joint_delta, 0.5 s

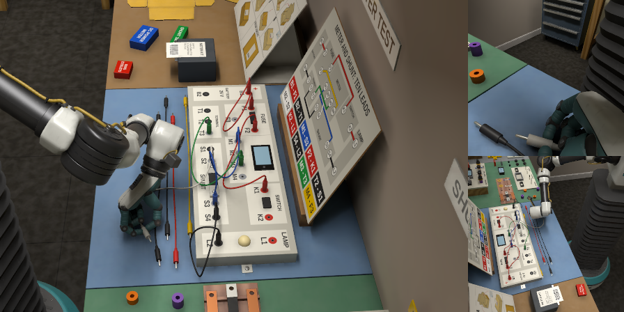R joints -35 67 100 79 -102 -111, 61 -522 2, -39 -35 -85, -64 77 -2, 0, tips 18 36 105, 20 57 107, 7 44 68, -10 41 61, -21 40 55. Torso joints 462. Base. Camera -770 -922 1131, 70 17 -69, 27 -96 3

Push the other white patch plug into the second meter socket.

R438596534586565527501t500503499i499496498m500501496r500500497l500501497 B500500500
